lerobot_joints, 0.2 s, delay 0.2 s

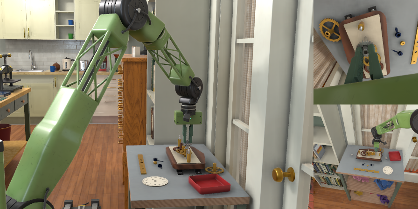R joints -2 30 103 0 48 -47, 811 30 114, 0 0 -100, -76 65 0, 13. Torso joints 535. Base. Camera -353 -889 526, 72 68 -16, 69 -72 1
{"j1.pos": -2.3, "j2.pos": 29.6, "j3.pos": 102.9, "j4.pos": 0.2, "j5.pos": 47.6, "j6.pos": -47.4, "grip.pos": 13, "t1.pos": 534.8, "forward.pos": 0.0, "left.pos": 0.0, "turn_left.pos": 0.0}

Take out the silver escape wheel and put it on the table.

{"j1.pos": -2.3, "j2.pos": 29.0, "j3.pos": 102.3, "j4.pos": 0.2, "j5.pos": 48.8, "j6.pos": -47.4, "grip.pos": 7, "t1.pos": 534.9, "forward.pos": 0.0, "left.pos": 0.0, "turn_left.pos": 0.0}
